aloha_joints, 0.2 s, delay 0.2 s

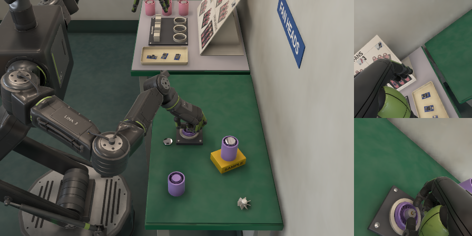R joints 77 38 -86 110 -137 81 -103, 514 -121 27, 0 -1 -100, 100 -6 0, 11, tips 17 29 106, 17 66 108, 6 44 73, -10 41 64, -22 39 59. L joints 106 71 -66 128 87 -98 56, 382 269 272, 0 0 -100, -100 0 0, 96, tips 15 12 123, 21 -106 124, 4 -106 125, -13 -107 122, -28 -104 102. Torso joints 330. Camera 446 -1043 952, 2 73 -69, 100 -3 0
[1.848, 1.232, -1.145, 2.233, 1.525, -1.704, 0.975, 1.00, 0.015, 0.012, 0.123, 0.021, -0.106, 0.124, 0.004, -0.106, 0.125, -0.013, -0.107, 0.122, -0.028, -0.104, 0.102, 1.339, 0.670, -1.499, 1.918, -2.396, 1.406, -1.790, 0.11, 0.017, 0.029, 0.106, 0.017, 0.066, 0.108, 0.006, 0.044, 0.073, -0.010, 0.041, 0.064, -0.022, 0.039, 0.059, 0.330]

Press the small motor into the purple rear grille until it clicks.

[1.848, 1.232, -1.145, 2.233, 1.525, -1.704, 0.975, 1.00, 0.015, 0.012, 0.123, 0.021, -0.106, 0.124, 0.004, -0.106, 0.125, -0.013, -0.107, 0.122, -0.028, -0.104, 0.102, 1.342, 0.669, -1.495, 1.916, -2.387, 1.408, -1.792, 0.07, 0.017, 0.034, 0.106, 0.017, 0.061, 0.108, 0.006, 0.043, 0.074, -0.010, 0.040, 0.066, -0.021, 0.039, 0.058, 0.330]
